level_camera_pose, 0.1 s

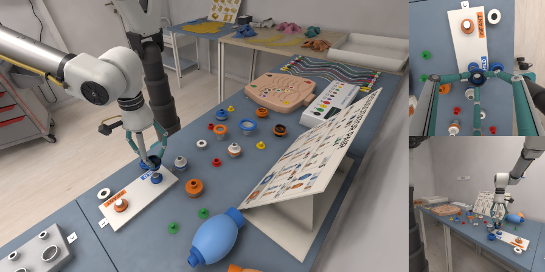R -189 448 400, 0 100 0, -16 0 99, 35, tips 0 -23 199, 21 13 199, -20 12 199. Base. Camera 540, -4 67 74, 100 6 0
R453612350500600500484500599035t500500500i500500500m500500500 B500500500

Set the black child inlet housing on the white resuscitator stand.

R453615346500600500484500599020t500511497i487492496m514491495
